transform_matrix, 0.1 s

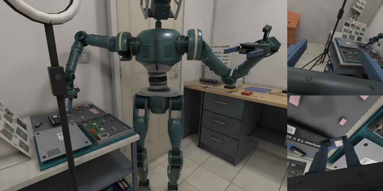R 256 -547 888, 34 0 -94, -4 100 -2, 32. L 307 372 1216, 51 -85 -15, -84 -53 11, 110. Base. Camera 1094 90 1234, -95 -17 -27, -17 99 -2
right matrix: -0.938 -0.042 0.343 0.256 -0.045 0.999 -0.001 -0.547 -0.342 -0.016 -0.939 0.888; gripper: 0.032
left matrix: 0.172 -0.842 0.512 0.307 -0.069 -0.528 -0.846 0.372 0.983 0.110 -0.148 1.216; gripper: 0.110
base: 0.000 0.000 0.000

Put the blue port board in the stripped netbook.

right matrix: -0.900 -0.281 0.333 0.255 -0.268 0.960 0.087 -0.500 -0.344 -0.011 -0.939 0.886; gripper: 0.022
left matrix: 0.172 -0.842 0.512 0.307 -0.068 -0.528 -0.846 0.372 0.983 0.110 -0.148 1.216
